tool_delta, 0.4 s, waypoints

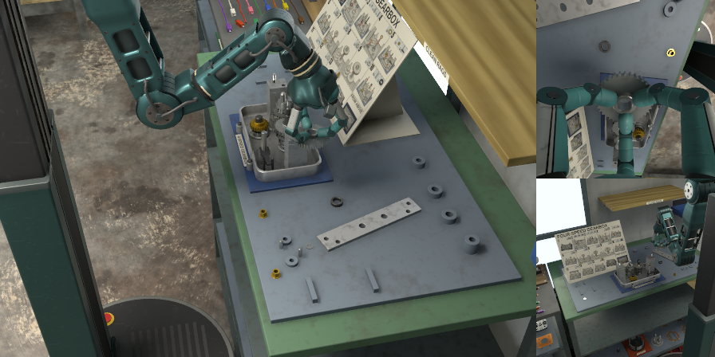R 77 903 1145, 0 100 -1, -98 0 21, 22, tips 0 -20 136, 16 9 137, -17 10 136. Base. Camera 1941, -1 66 75, 100 1 0

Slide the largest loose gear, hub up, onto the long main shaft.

R364573522500499465485t500510493i483490487m518490487 B500500500
